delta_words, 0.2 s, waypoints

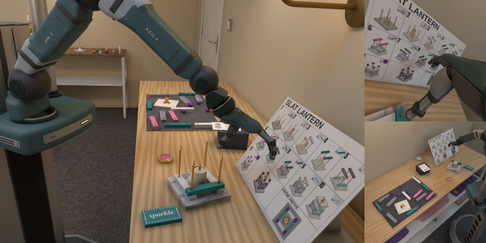R 197 383 709, 10 99 7, 94 -7 -33, 96, tips 15 -26 115, 21 119 116, 4 120 117. Base. Camera 545, 2 39 92, 100 -5 0

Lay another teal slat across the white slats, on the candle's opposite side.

R right 11 away 69 tipnear 3 ccw 9t500500500i500500500m500500500 B500500500
